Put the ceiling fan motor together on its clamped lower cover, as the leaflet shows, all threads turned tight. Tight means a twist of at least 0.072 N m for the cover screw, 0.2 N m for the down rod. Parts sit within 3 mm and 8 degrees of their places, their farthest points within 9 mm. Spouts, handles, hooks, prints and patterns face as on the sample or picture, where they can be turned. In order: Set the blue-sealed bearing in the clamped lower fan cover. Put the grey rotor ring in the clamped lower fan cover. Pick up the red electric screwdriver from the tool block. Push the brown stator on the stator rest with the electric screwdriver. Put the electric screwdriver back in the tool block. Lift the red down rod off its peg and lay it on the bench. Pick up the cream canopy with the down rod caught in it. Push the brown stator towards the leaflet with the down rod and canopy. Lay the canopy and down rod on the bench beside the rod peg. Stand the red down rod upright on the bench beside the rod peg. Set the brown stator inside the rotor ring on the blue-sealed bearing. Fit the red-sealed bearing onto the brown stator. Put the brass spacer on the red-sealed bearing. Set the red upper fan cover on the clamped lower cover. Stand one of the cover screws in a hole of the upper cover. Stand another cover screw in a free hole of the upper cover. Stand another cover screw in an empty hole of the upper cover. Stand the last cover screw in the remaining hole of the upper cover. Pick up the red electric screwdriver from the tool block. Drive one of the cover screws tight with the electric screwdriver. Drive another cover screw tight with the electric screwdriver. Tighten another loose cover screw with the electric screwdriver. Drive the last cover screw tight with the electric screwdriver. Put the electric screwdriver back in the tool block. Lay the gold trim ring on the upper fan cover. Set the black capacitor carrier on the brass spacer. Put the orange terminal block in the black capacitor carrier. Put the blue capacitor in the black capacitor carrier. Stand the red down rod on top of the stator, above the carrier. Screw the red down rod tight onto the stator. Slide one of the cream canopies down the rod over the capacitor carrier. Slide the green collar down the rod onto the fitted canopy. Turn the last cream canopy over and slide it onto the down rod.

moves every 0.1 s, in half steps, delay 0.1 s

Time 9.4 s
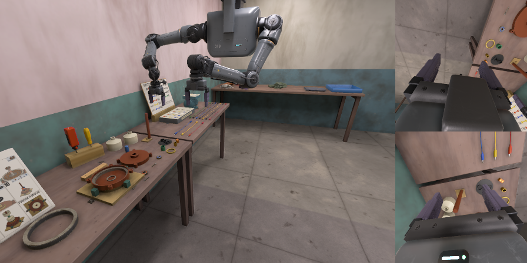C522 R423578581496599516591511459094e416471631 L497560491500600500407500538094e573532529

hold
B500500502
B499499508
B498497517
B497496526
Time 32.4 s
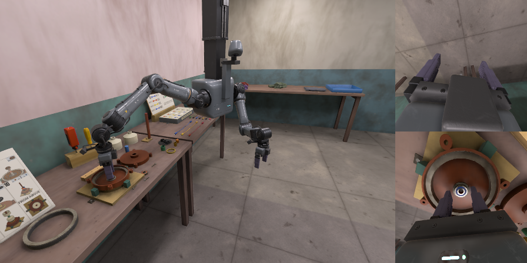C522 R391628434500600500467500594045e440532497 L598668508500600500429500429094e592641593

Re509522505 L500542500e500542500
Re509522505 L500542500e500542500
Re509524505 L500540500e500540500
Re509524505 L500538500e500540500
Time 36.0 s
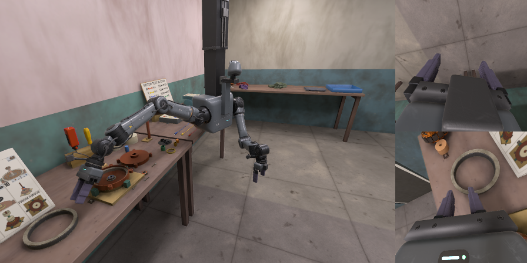C522 R381622380468567434417513554035e443564491 L598694508500600500429500429094e593666593

R490514427481488526500
R490514432481488526500
R490518453487492521500
R490524474492496512500
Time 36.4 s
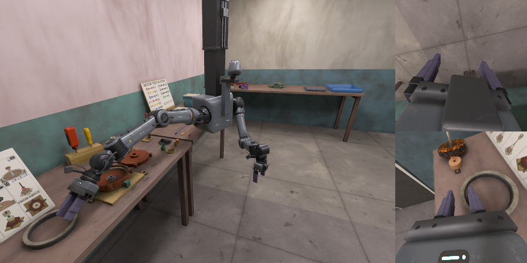C522 R379625365463551423411503545035e445581483 L598694508500600500429500429094e593667593

R494518487494498506500
R495510496
R499504497
hold
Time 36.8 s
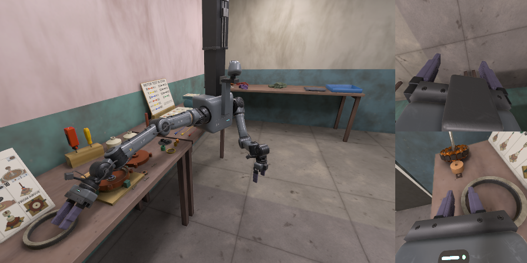C522 R377628362461547421410500544035e445587482 L598694508500600500429500429094e593666593

hold
R503508499499500502500
R502518501
R502526501
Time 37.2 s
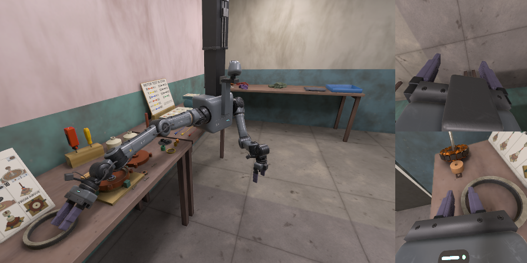C522 R378629362461547421410500544035e445588482 L598694508500600500429500429094e593666593

R502532501
R500530500
R500522500
R500510500
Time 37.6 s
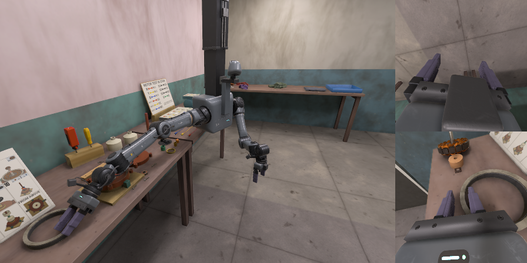C522 R378636362461547421410499544035e445592482 L598694508500600500429500429094e593666593

hold
hold
R500500500500500500466
hold
hold
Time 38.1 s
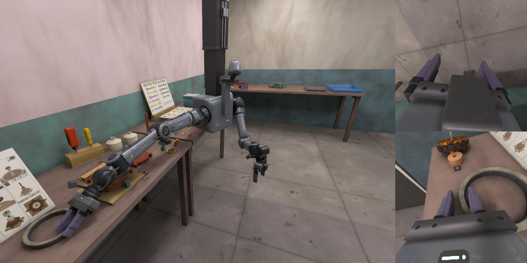C522 R378636362461547421410500544035e445592482 L598694508500600500429500429094e593666593

hold
hold
R500502500
hold
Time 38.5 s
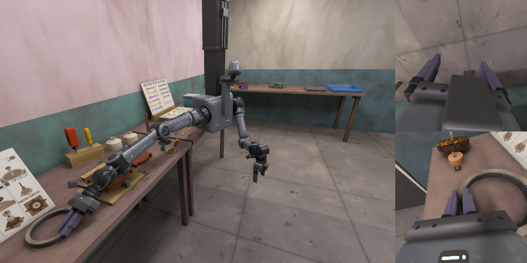C522 R378636362461547420410500544014e445592482 L598694508500600500429500429094e593666593

hold
R500484500
R499464502500504500500
R497440501503516499500
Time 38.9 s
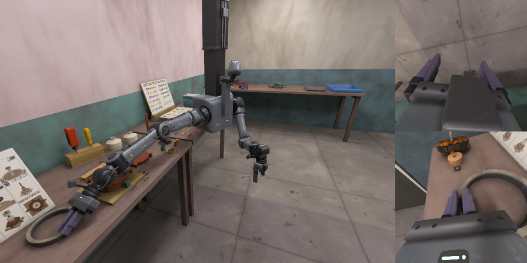C522 R378634363461547421411501545014e445589482 L598694508500600500429500429094e593667593

R493432502505528497500
R502438513505532497500
R505452531504532499500
R506464548504532499500e523422505
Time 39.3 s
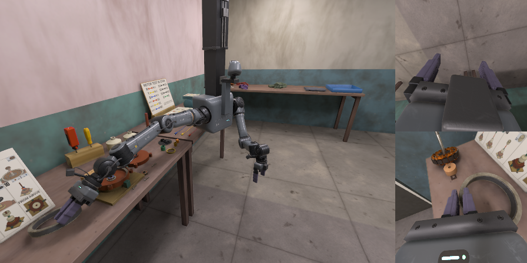C522 R378622366446551433423502564014e450577481 L598694508500600500429500429094e593666593

R507478563504536499500e527426507
R508492574504540499500
R509498557504530499500
R505500529
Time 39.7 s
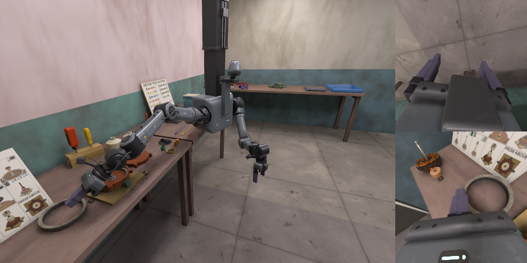C522 R380618380432553450441501581000e455564483 L598694508500600500429500429094e593667593

R502502507503504499500
hold
hold
R501504498503492497534
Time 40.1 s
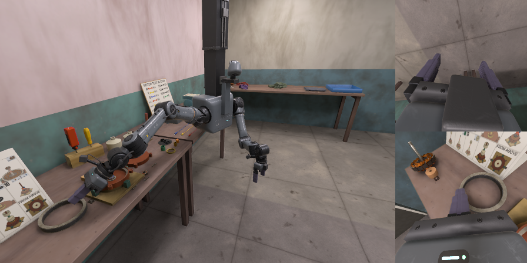C522 R380619380431554451442500582000e455564483 L598694508500600500429500429094e593667593

R499506497506484494500
R493512496511478493500
R492518493513472492500
R492520491512468489500
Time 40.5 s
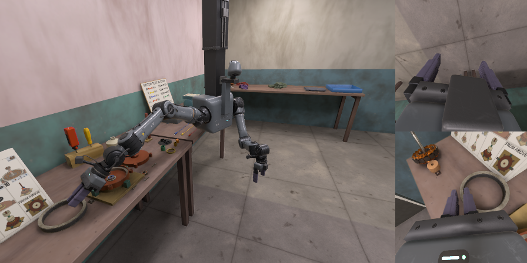C522 R379621379443561445430498571031e450564485 L598694508500600500429500429094e593667593

R492522491510466488500
R494522494509466490500
R495522494509468492500
R499522496506478494500
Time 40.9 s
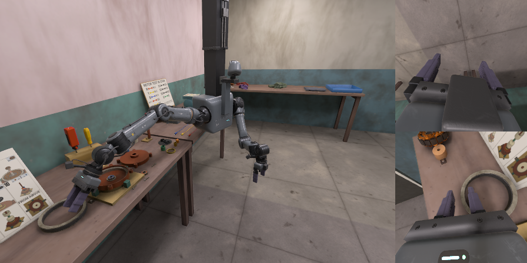C522 R377626378462569438414499551034e444570487 L598694508500600500429500429094e593667593

R501520498503486497500
R501512498501492498500
hold
R500502500
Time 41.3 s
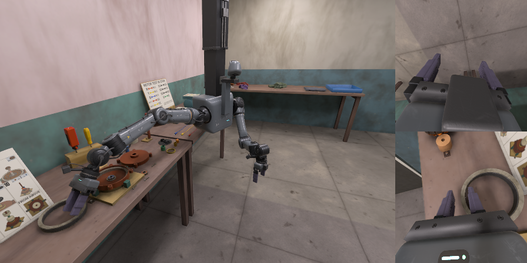C522 R378629378468571437411500545034e442573487 L598694508500600500429500429094e593667593

hold
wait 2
R498510499
R498520499
R498530499
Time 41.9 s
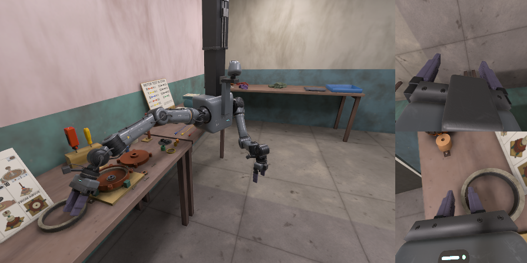C522 R377631377468571437411500545034e442575487 L598694508500600500429500429094e593667593

R500536500
R500534500
R500524500
R500512500
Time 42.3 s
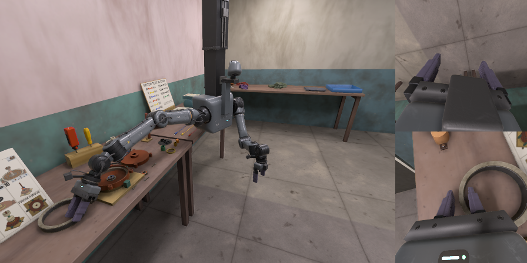C522 R377637377468571437411500545034e441578487 L598694508500600500429500429094e593667593

R500504500
hold
R500500500500500500466
hold
hold
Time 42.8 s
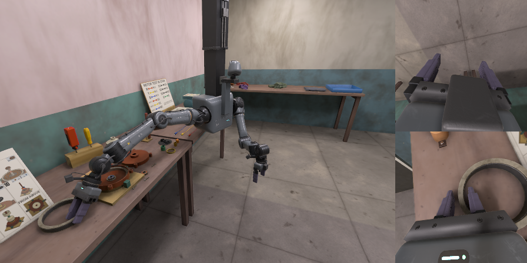C522 R377639377468571437411500545032e441578487 L598694508500600500429500429094e593667593

hold
hold
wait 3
R500494500
R500486500
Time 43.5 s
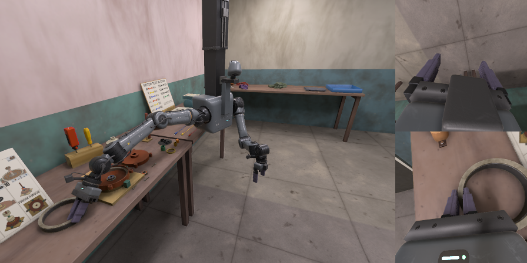C522 R377639377468571437411500545015e441578487 L598694508500600500429500429094e593667593

R498474499
R497464497
R497466497
R497470497
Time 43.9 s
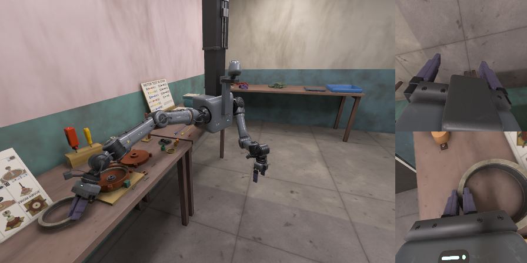C522 R377634378469571437411502546015e441576487 L598694508500600500429500429094e593667593

R498480499
R498486499502500507500
R498494499
hold
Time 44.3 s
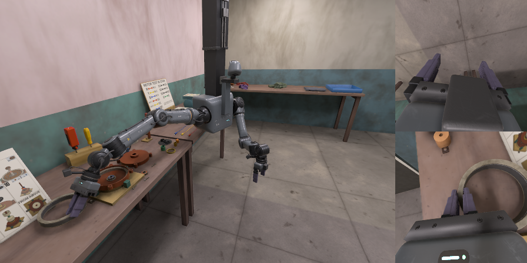C522 R378632378468571437411501546015e442575487 L598694508500600500429500429094e593667593

hold
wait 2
R497492497
R495492496
hold
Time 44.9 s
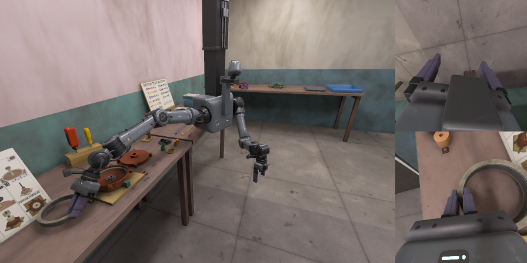C522 R377632378468571437411501546015e442576487 L598694508500600500429500429094e593667593

hold
hold
R496478499503508505500
R494460500505520504500
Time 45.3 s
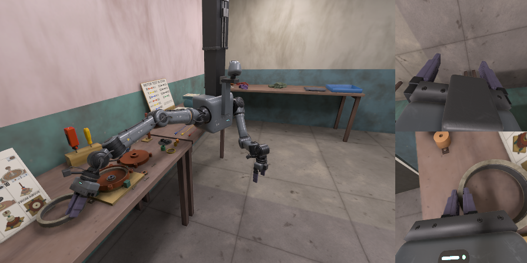C522 R377631378467571438412500548015e443575486 L598694508500600500429500429094e593667593

R496440505506528502500
R501436515504532499500
R509440530504534501500
R514454549504536501500
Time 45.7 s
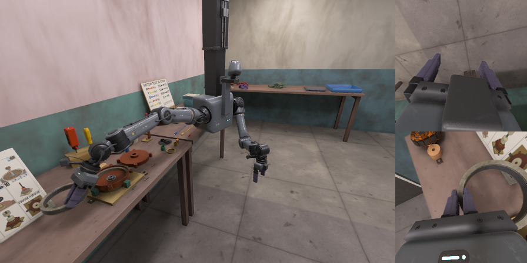C522 R378619381454574450426501568015e449568484 L598694508500600500429500429094e593667593

R520470563504536501500
R522484568503536503500
R524490571503536503500
R523490572503536503500
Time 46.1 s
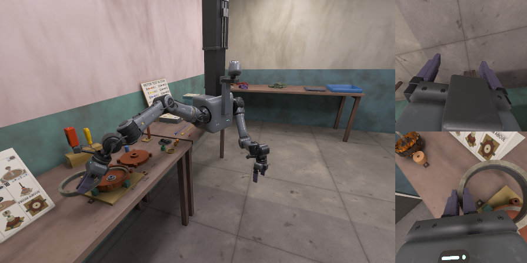C522 R383615396443574465448501586015e453554490 L598694508500600500429500429094e593667593

R525490573503538505500
R524494571502538507500
R523500566502536507500e526476504
R519508559502532507500e524486497
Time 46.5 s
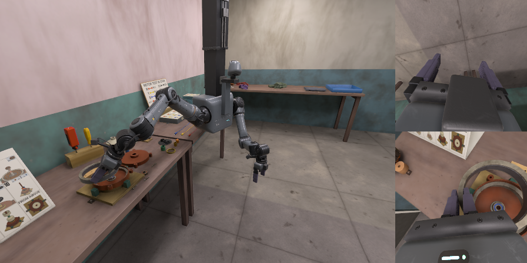C522 R389615411433572482475501597015e457546493 L598694508500600500429500429094e593667593

R512512535502522507500e516500490
R502512513503512505500e508510488
R497508503e506508489
R497502501506502500500e506506495
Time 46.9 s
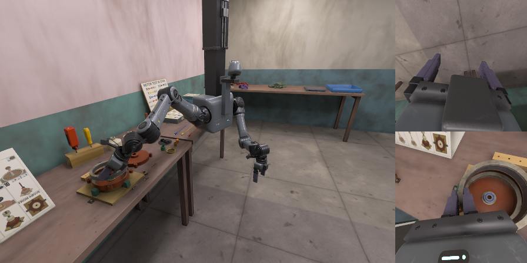C522 R390618415429570489486502599015e459547491 L598694508500600500429500429094e593667593

Re508504494
hold
hold
hold
hold
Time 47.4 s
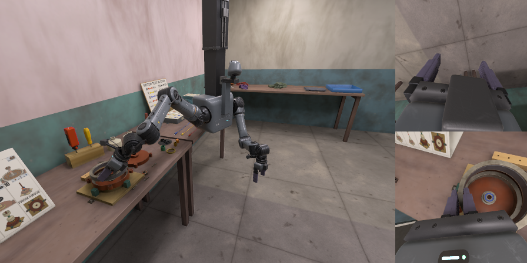C522 R390618415430570490486500599015e459547491 L598694508500600500429500429094e593667593

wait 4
R499496502
hold
hold
R500494500
hold
hold
R500494500500500500500
R498492499496500499500
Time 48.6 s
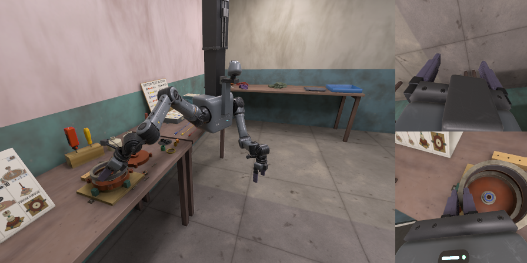C522 R390618415430571489486502599015e458547492 L598694508500600500429500429094e593667593

R498494499494500500500
R497496501494500500500
R499502504
R499506504
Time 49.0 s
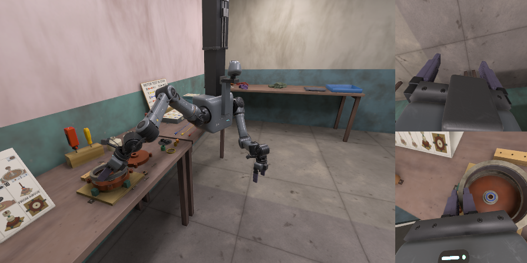C522 R390619416431571485486508599015e455545495 L598694508500600500429500429094e593667593

R498504506
R499498510
hold
hold
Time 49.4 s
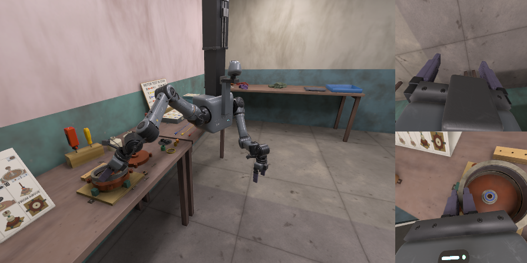C522 R390620417431570484486509599015e455545496 L598694508500600500429500429094e593667593

hold
R499502504508500502500
R497508503509500505500
R497514503511502504500
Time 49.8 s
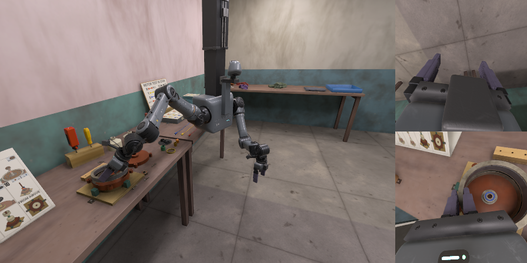C522 R390621416430570485486507599015e455546494 L598694508500600500429500429094e593667593

R499516504513502504500
R499514504513500504500
R499510504510500501500
R497506503508500501500
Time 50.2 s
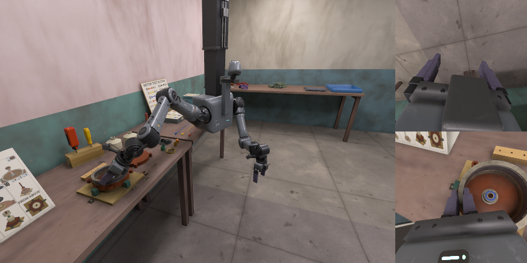C522 R390624416429570490486500599015e457549490 L598694508500600500429500429094e593667593

hold
hold
hold
R500496500504500501500
hold
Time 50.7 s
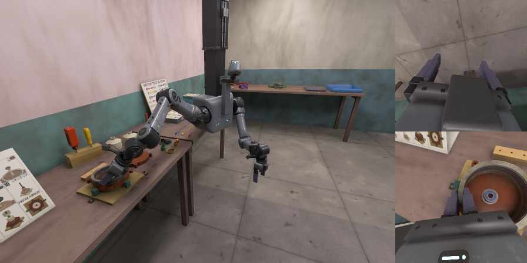C522 R390624416429570490486500599015e457549490 L598694508500600500429500429094e593667593

hold
hold
R501494498
hold
hold
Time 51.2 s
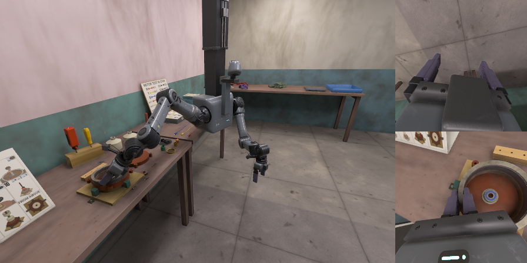C522 R390624416429570490486500599015e457549490 L598694508500600500429500429094e593667593

hold
R498498499500500500510
R498498499500500500509
hold
hold
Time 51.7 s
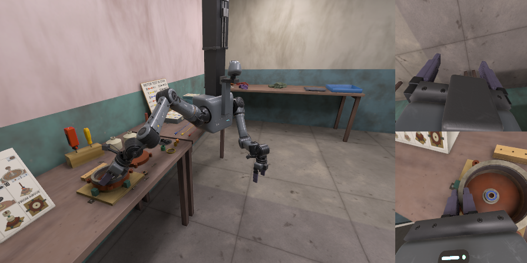C522 R390624416429570489486501599024e457549490 L598694508500600500429500429094e593666593

R501498503
R501482504
R498468506
R497476503
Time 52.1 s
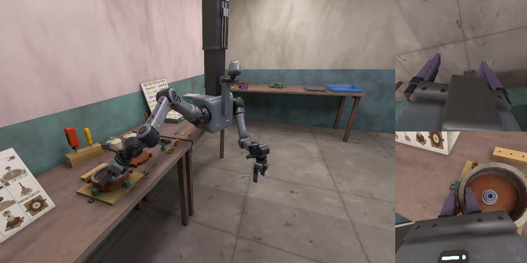C522 R390621416429570490486500599024e458547491 L598694508500600500429500429094e593667593

hold
hold
hold
hold
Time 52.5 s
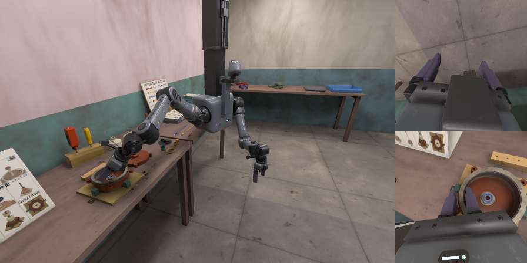C522 R390619417429570490486500599024e458547492 L598694508500600500429500429094e593667593

hold
R502500501
R502502501
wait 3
R500498500
R500494500 L500494500
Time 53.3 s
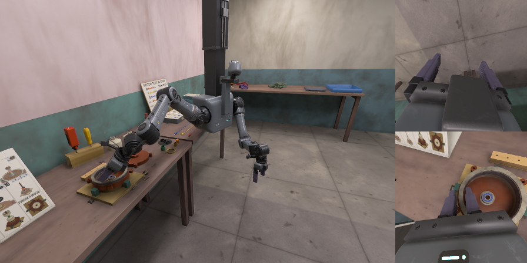C522 R390619417429570490486500599024e458547492 L598694508500600500429500429094e593667593

R500486500e503488499 L500486500e500486500
R500478500e501476498 L500478500e500474500
R501468498e501468498 L501470498e499466502
R500464500e501464498 L500462500e500462500
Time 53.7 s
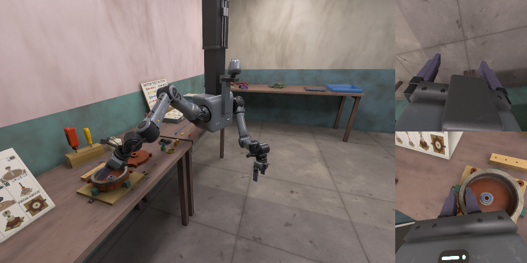C522 R390615417429570490486500599024e458542492 L598690508500600500429500429094e593662593

R500454500e502458501 L500454500e501458498
R500448500e502456501 L500448500e503456497
R500452500e500458500 L500454500e501458498
R500460500e500460500 L500460500e500460500
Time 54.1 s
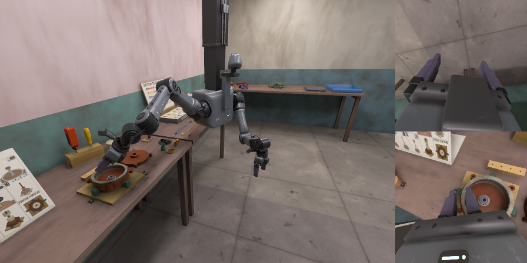C522 R390605417429570490486500599024e458532492 L598680508500600500429500429094e593653593

R500462500e501462498 L500462500e500460500
R500460500e501462498 L500460500e500460500
R500458500e500460500 L500458500e500460500
R500460500e500460500 L500460500e500460500
